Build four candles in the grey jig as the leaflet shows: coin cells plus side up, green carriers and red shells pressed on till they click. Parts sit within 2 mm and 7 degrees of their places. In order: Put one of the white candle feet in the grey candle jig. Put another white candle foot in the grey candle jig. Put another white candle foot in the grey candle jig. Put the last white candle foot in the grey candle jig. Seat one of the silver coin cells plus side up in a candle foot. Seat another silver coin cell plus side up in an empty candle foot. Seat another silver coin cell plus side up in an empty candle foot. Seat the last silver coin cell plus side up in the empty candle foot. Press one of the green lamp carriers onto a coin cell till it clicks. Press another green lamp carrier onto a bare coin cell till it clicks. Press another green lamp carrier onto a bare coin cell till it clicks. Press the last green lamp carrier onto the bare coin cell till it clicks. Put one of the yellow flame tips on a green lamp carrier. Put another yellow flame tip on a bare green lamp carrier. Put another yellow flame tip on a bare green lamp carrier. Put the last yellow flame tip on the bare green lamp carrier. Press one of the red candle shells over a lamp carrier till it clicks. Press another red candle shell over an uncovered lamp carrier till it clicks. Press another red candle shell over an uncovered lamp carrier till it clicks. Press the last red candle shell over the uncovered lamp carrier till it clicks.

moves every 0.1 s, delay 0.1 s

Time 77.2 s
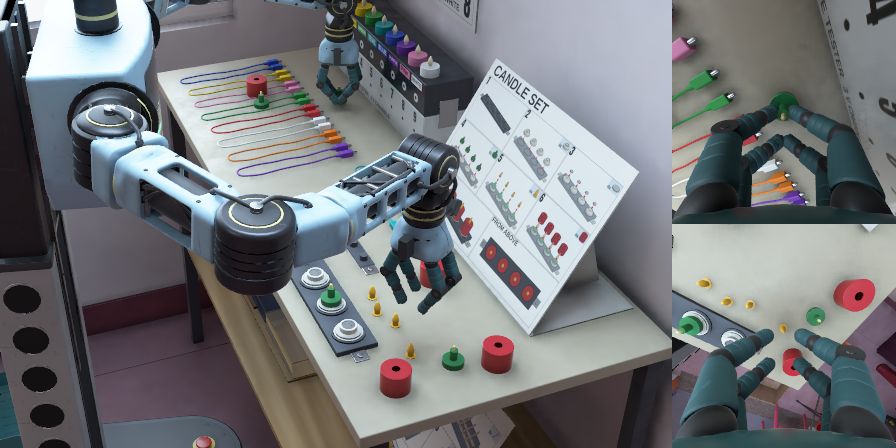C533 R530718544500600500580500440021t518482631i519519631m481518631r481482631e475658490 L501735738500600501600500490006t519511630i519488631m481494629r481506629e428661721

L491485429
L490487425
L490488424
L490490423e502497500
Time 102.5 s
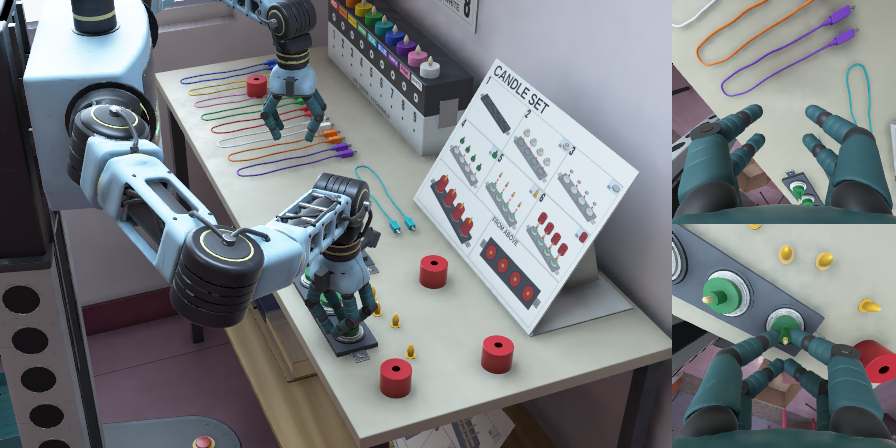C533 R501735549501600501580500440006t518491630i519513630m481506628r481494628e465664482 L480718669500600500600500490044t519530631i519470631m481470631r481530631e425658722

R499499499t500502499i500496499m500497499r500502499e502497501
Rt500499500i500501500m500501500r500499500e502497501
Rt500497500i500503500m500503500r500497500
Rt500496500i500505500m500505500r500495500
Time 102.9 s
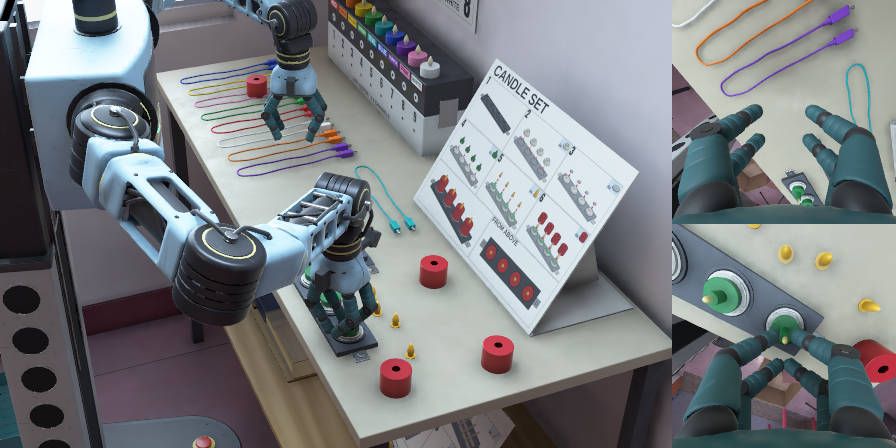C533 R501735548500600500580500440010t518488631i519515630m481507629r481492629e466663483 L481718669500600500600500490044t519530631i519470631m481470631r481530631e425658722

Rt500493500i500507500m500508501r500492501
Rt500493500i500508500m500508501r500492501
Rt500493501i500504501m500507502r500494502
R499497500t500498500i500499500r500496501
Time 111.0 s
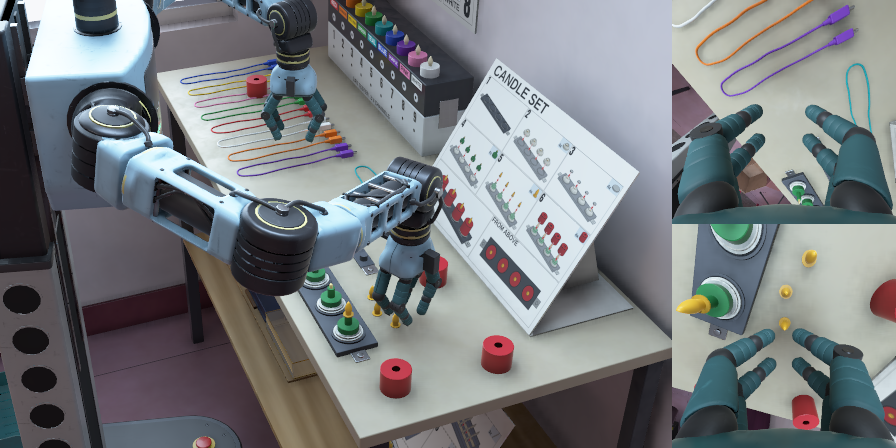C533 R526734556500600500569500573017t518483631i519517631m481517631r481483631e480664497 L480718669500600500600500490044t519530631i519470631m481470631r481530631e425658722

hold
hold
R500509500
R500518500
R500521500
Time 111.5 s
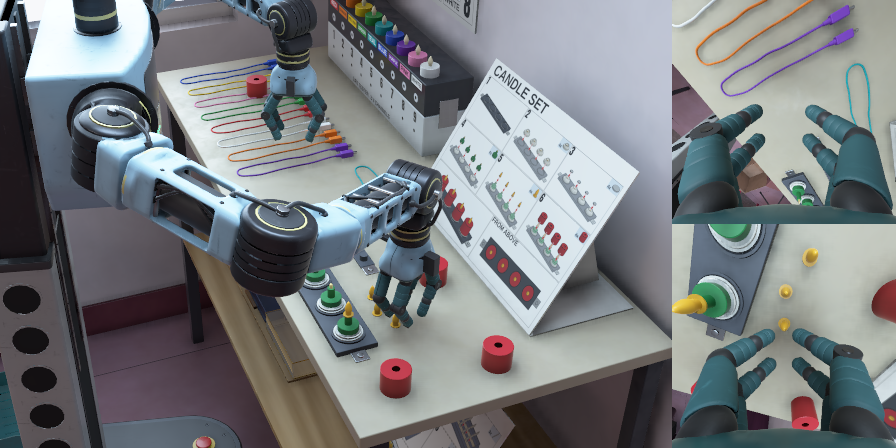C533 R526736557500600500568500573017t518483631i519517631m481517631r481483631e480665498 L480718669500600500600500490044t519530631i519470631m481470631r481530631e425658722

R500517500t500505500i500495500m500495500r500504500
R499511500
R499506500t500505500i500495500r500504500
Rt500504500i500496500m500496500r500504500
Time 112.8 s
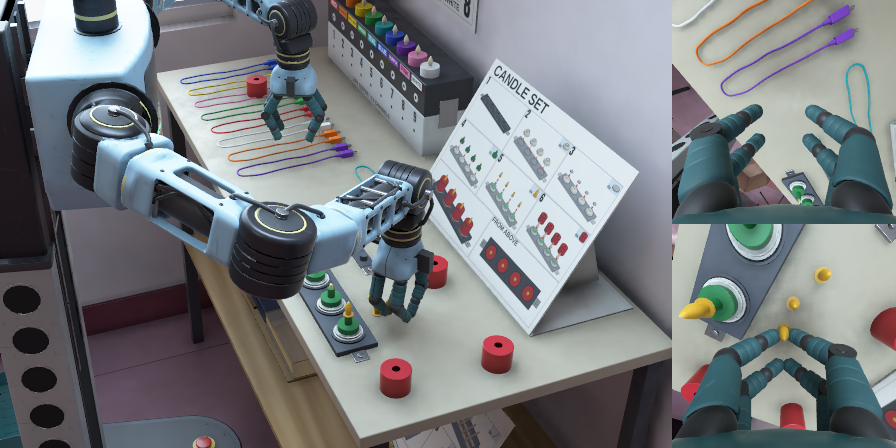C533 R521733559501600500552499585006t518489631i519512631m481506629r481493629e479663496 L480718669500600500600500490044t519530631i519470631m481470631r481530631e425658722

R455471520500477501500
R455479520500477501500
R462492517500477501500
R472503513500478501500
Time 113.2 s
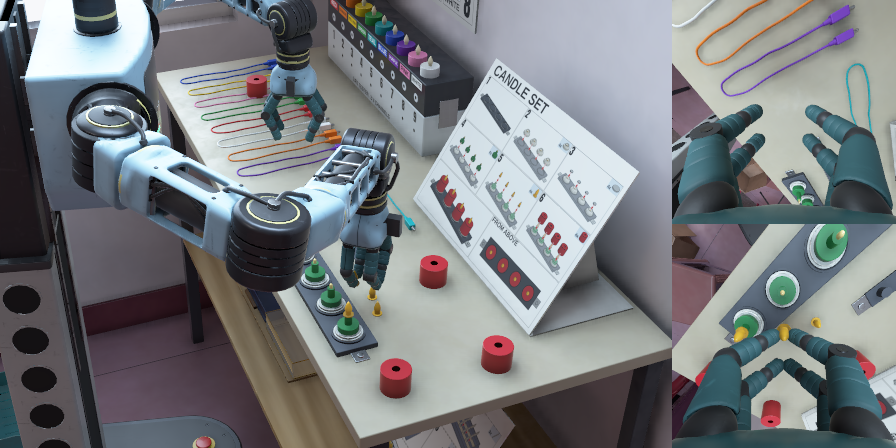C533 R510725565502600500532499595006t518489631i519511631m481506629r481493629e479660495 L480718669500600500600500490044t519530631i519470631m481470631r481530631e425658722

R483506507500484501500
R491505503
hold
hold
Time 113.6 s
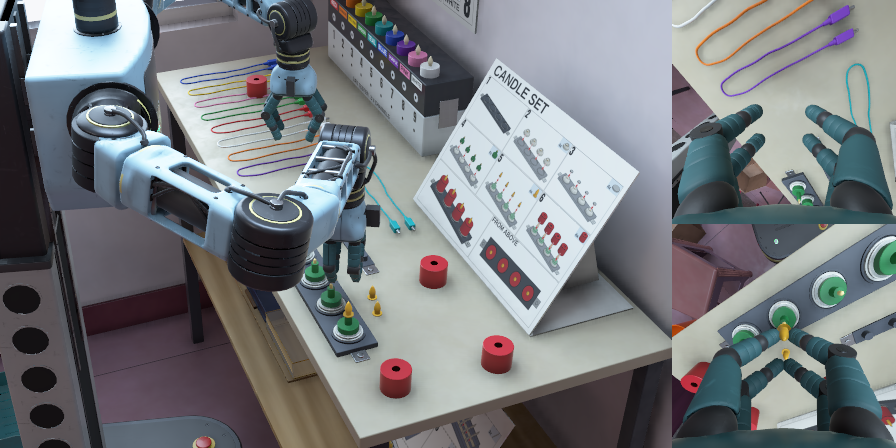C533 R503726568501600500513500599006t518489631i519511631m481506629r481493629e479661495 L481718669500600500600500490044t519530631i519470631m481470631r481530631e425658722

hold
hold
R500503500
R500506500
R500508500
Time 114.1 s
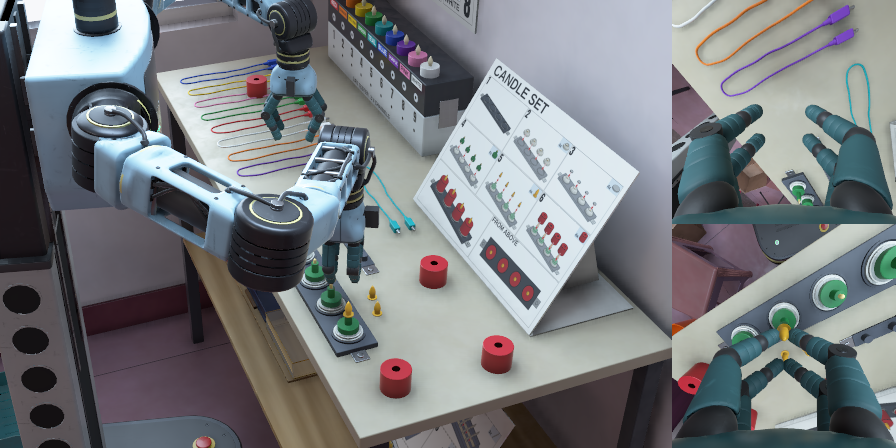C533 R502727568500600500513500599006t518489631i519511631m481506629r481493629e479661496 L480718669500600500600500490044t519530631i519470631m481470631r481530631e425658722

R500508499
R500508499
R499507499
hold
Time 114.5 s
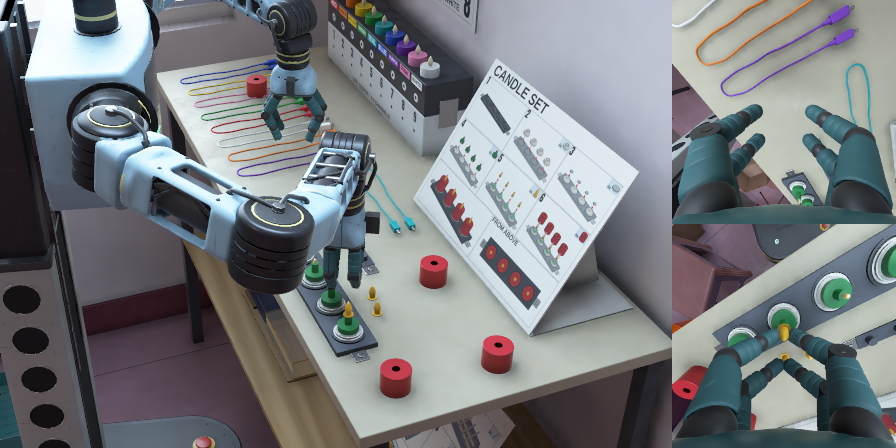C533 R503729568501600500513500599006t518489631i519511631m481506629r481493629e479662496 L480718669500600500600500490044t519530631i519470631m481470631r481530631e425658722

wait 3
Rt500504498i500493497m500497499
Rt500501500i500497499m500499500r500501500
Rt500499500i500501500m500501500r500499500
Rt500497500i500503500m500503500r500497500
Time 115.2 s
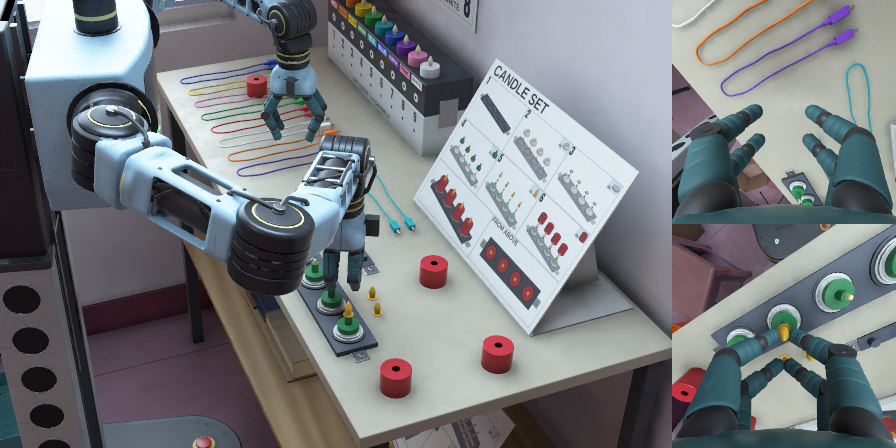C533 R503730568501600500513500599009t518488631i519513631m481507629r481492629e479663496 L480718669500600500600500490044t519530631i519470631m481470631r481530631e425658722

Rt500496500i500504500m500504500r500495500
Rr500496500
R499500500m500505501r500496501
Rt500499500i500502500m500505501r500496501
R502500499t500499500m500505502r500496502
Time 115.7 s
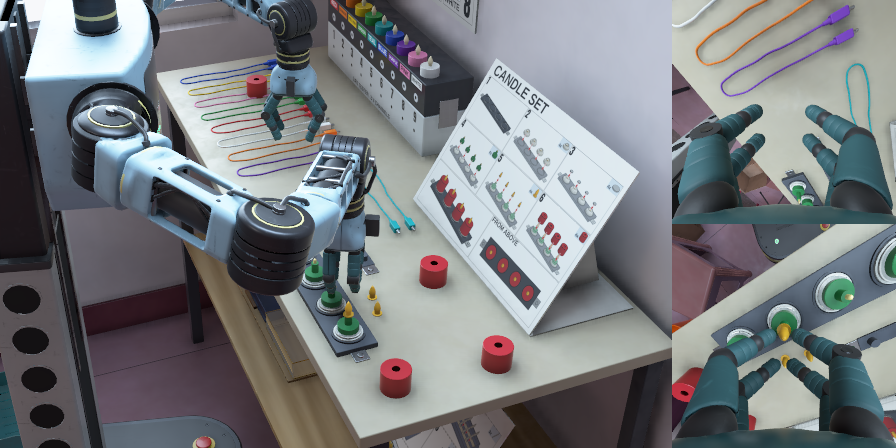C533 R503730568501600500513500599016t518484631i519516631m481512629r481488630e479663496 L480718669500600500600500490044t519530631i519470631m481470631r481530631e425658722

R518499497500505500500m500504501
R536501494500511500500m500503501r500497501
R548508492500516500500e509501513
R549516492500517500500
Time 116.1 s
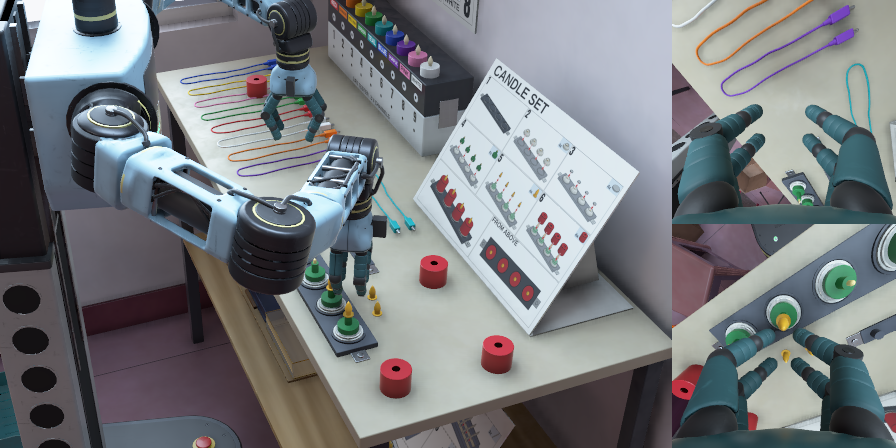C533 R507730567500600500517500599018t518483631i519517631m481516631r481484631e480663497 L480718669500600500600500490044t519530631i519470631m481470631r481530631e425658722

R536515494500513500500
hold
R507503498500504499500
hold
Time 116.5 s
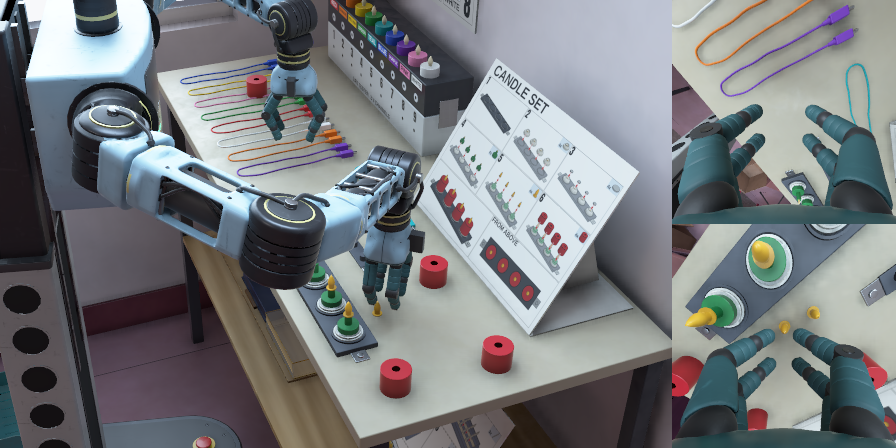C533 R520734566499600500531500595018t518483631i519517631m481517631r481483631e482664500 L481718669500600500600500490044t519530631i519470631m481470631r481530631e425658722

hold
hold
R500509500
R500518500
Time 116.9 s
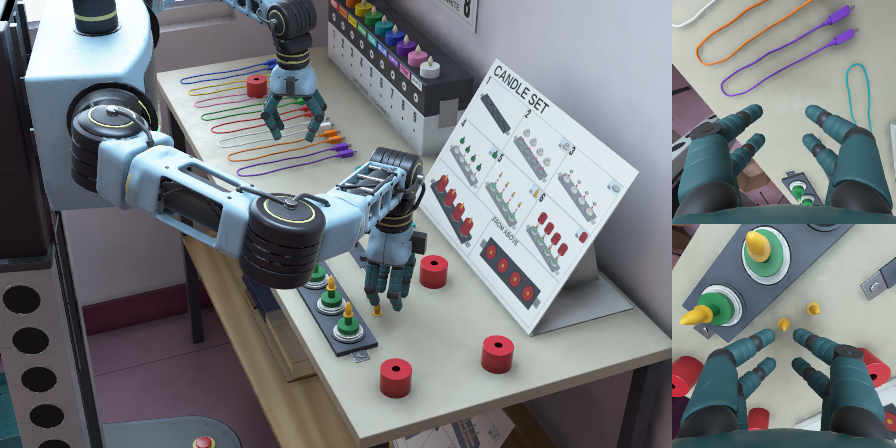C533 R520734565500600500533500594018t518483631i519517631m481517631r481483631e482664501 L480718669500600500600500490044t519530631i519470631m481470631r481530631e425658722

R499521500
R499518499t500505500i500495500m500496500r500505500
hold
R499506499t500505500i500495500m500496500r500505500
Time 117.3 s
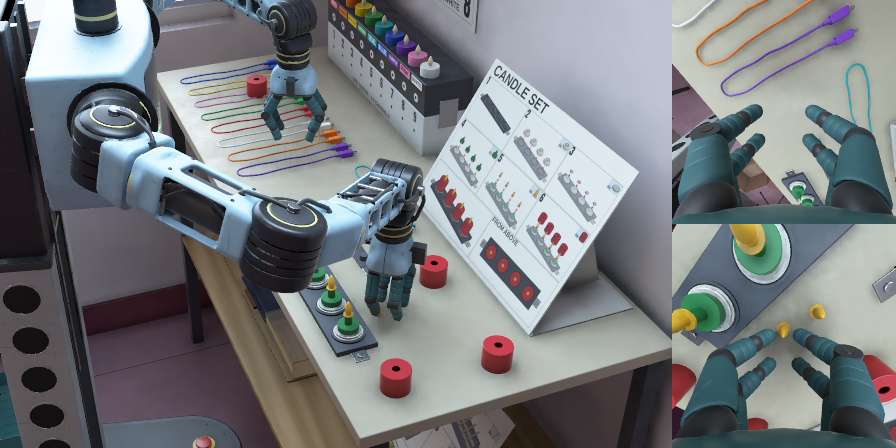C533 R521740565500600500533500594013t518486631i519515631m481515631r481485631e483667502 L481718669500600500600500490044t519530631i519470631m481470631r481530631e425658722

Rt500504500i500495500m500496500r500505500
Rt500502499i500496498m500496499r500504498
Rt500505497i500491496m500492497r500508496
R499498500t500505497i500490495r500508496
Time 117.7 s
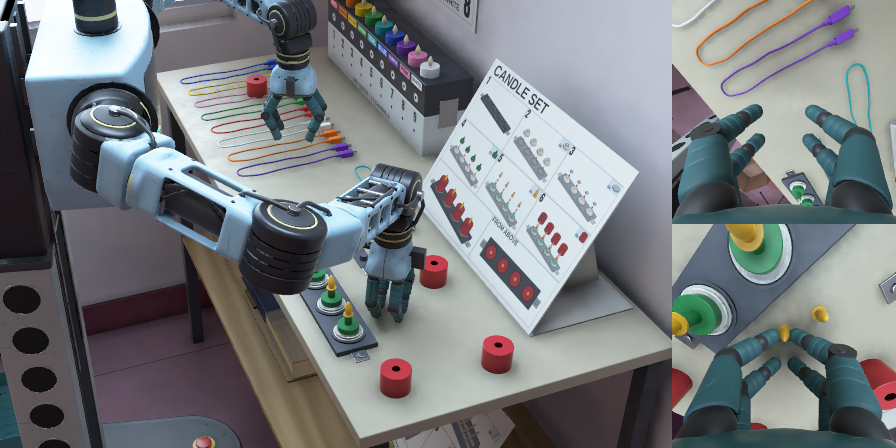C533 R521741565500600500533500594008t518489631i519512631m481510630r481490630e482667502 L480718669500600500600500490044t519530631i519470631m481470631r481530631e425658722

R497489502t500506497i500490496m500494497
R493478504t500506498
R484466510
R475459518
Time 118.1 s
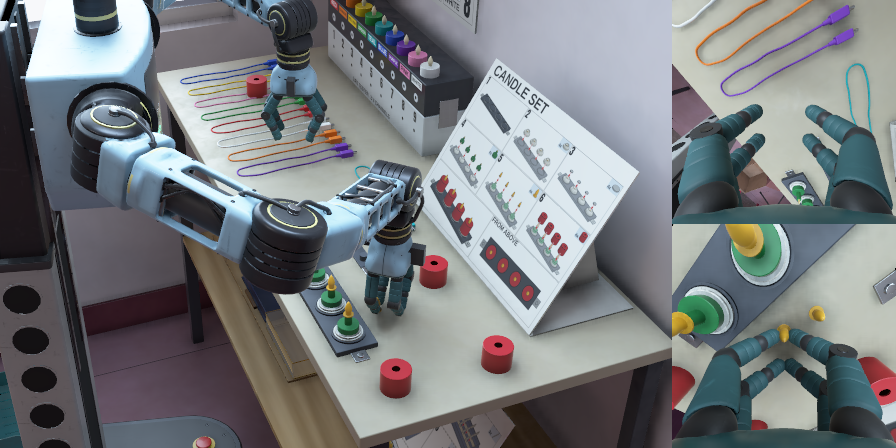C533 R520738566500600500533500594006t518489630i519511630m481507629r481494628e482665501 L481718669500600500600500490044t519530631i519470631m481470631r481530631e425658722

R464459526e506484506
R455463532
R451473535
R451483534
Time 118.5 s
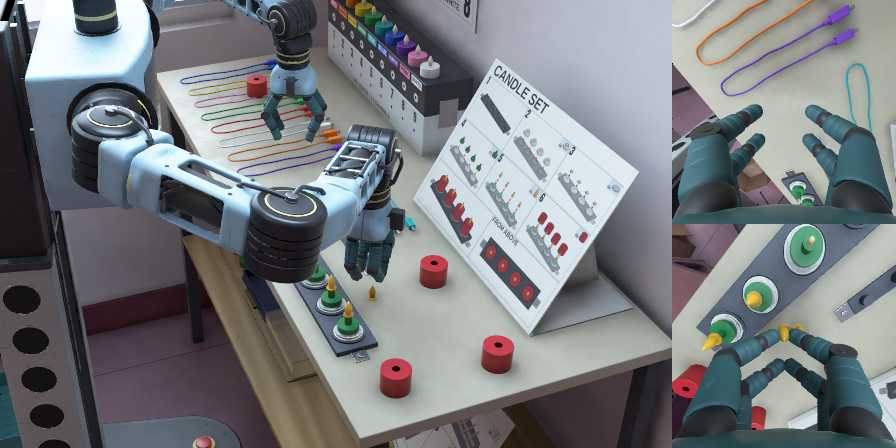C533 R509725574501600500533500594006t518489630i519511630m481507629r481494628e484661503 L480718669500600500600500490044t519530631i519470631m481470631r481530631e425658722

R459498528
R470508520
R482511511
hold
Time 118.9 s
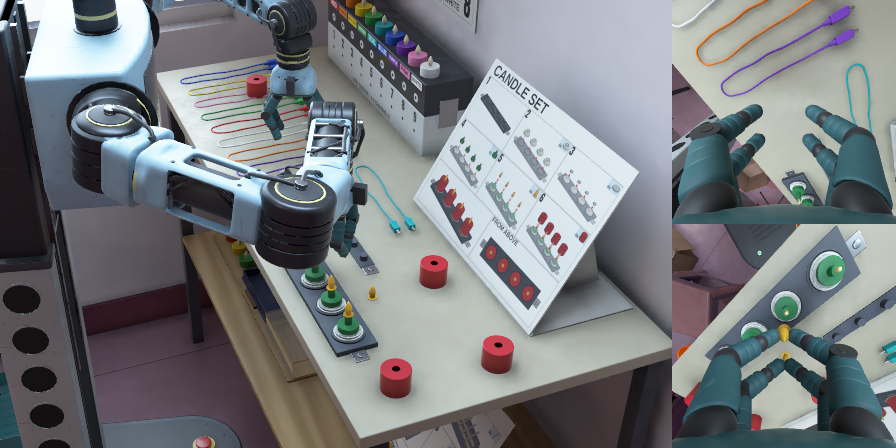C533 R498724583501600500533500594006t518489630i519511630m481507629r481494628e487662507 L480718669500600500600500490044t519530631i519470631m481470631r481530631e425658722

R496503502
hold
hold
hold
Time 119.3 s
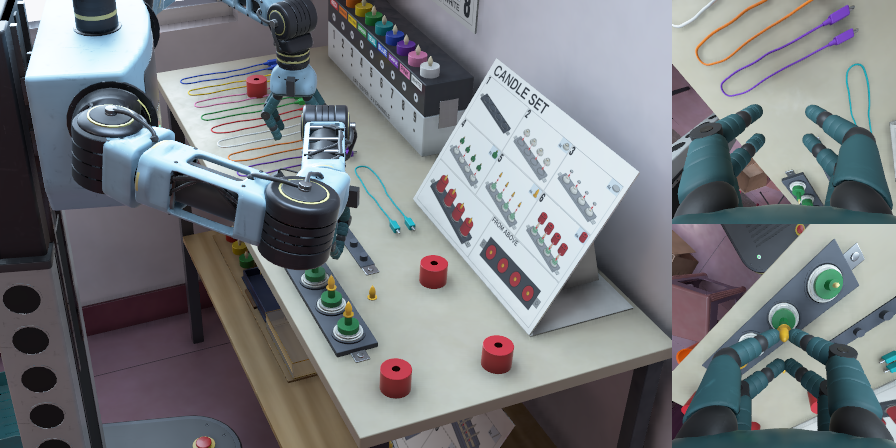C533 R496726584500600500533500594006t518489630i519511630m481507629r481494628e487663509 L480718669500600500600500490044t519530631i519470631m481470631r481530631e425658722

R500503499
R500506498
R500508498
R499508498
R499507499
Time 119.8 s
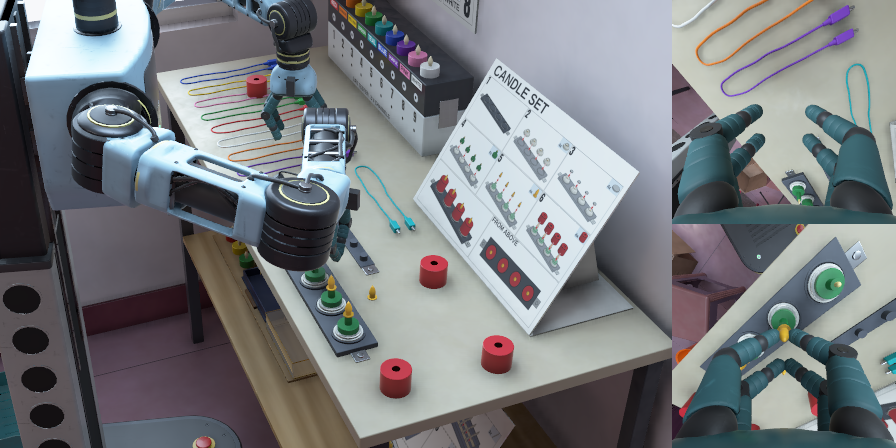C533 R496728584500600500533500594006t518489630i519511630m481507629r481494628e487664508 L480718669500600500600500490044t519530631i519470631m481470631r481530631e425658722

R499507499
hold
hold
hold
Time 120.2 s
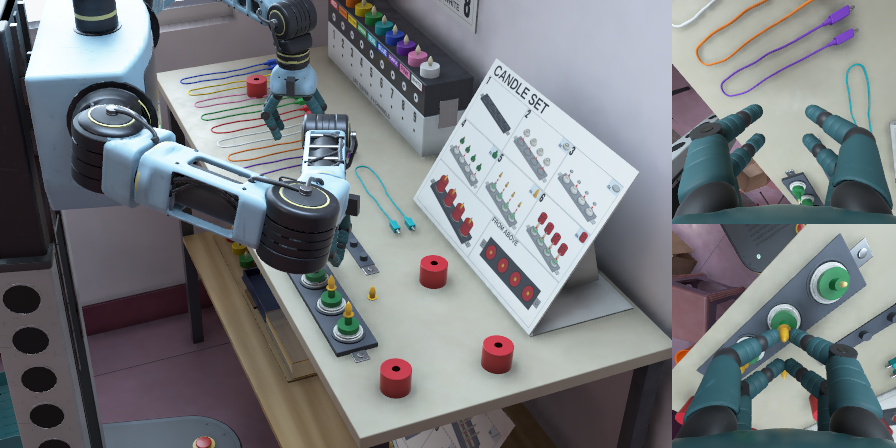C533 R496730584500600500533500594006t518489630i519511630m481507629r481494628e487664508 L480718669500600500600500490044t519530631i519470631m481470631r481530631e425658722

hold
Rt500504499i500493498m500497499r500503499
Rt500501500i500498500m500499500r500501500
Rt500499500i500501500m500501500r500499500
Rt500497500i500503500m500503500r500497500
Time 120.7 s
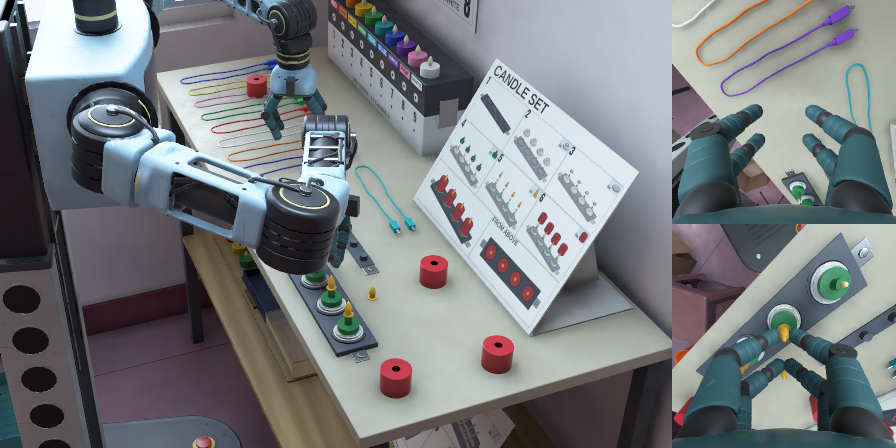C533 R496730584500600500533500594008t518488631i519512631m481507629r481494629e487665508 L480718669500600500600500490044t519530631i519470631m481470631r481530631e425658722

Rt500496500i500503500m500504500r500496500
hold
Ri500502500m500504501r500495501
Rt500499500m500505501r500495501
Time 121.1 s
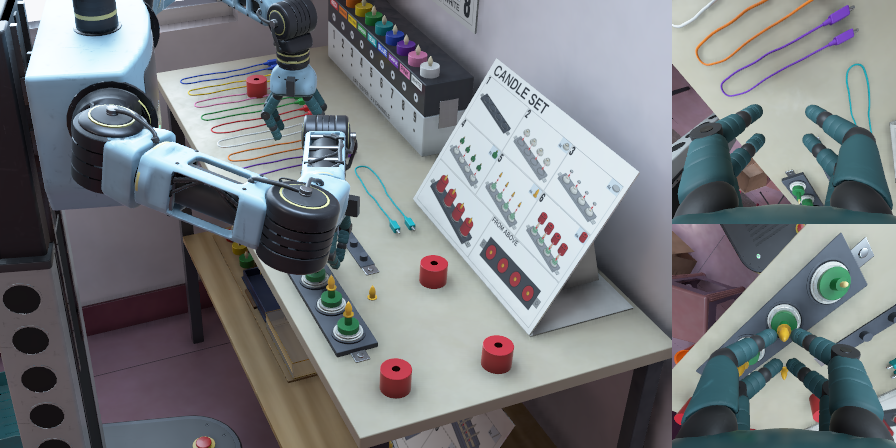C533 R496730584500600500533500594015t518484631i519515631m481511629r481490629e487665508 L480718669500600500600500490044t519530631i519470631m481470631r481530631e425658722

R500499499t500499500r500495502
R507495497i500501500m500504501r500496501
R516490494r500497501
R531491488
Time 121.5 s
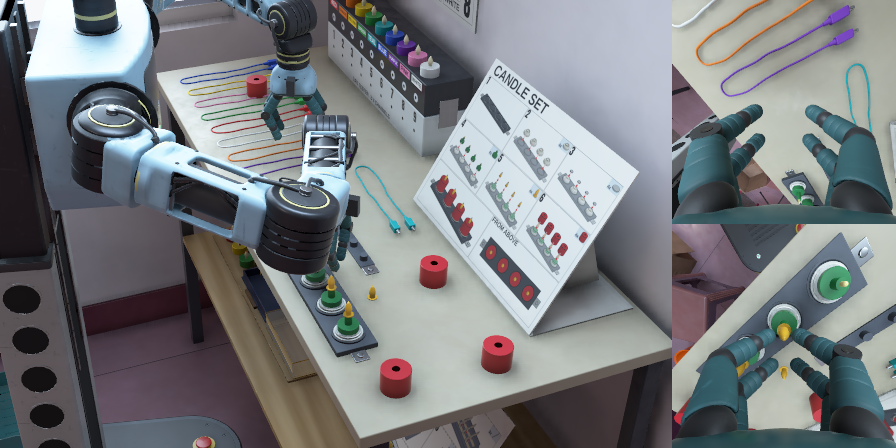C533 R497729584500600500533500594017t518483631i519516631m481516630r481485630e487664508 L480718669500600500600500490044t519530631i519470631m481470631r481530631e425658722

R542495484
R549503482
R549511482e501500502
R539518485
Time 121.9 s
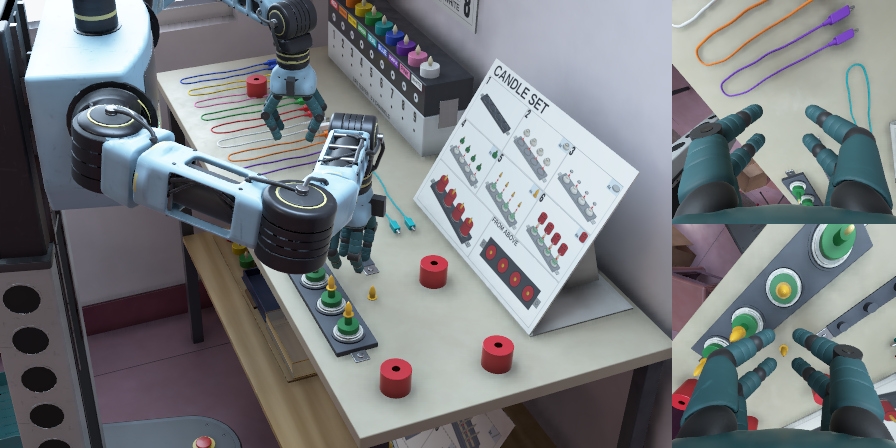C533 R510728579500600500533500594017t518483631i519517631m481516631r481484631e486663507 L480718669500600500600500490044t519530631i519470631m481470631r481530631e425658722

R526521489
R514516493
R506509497
hold
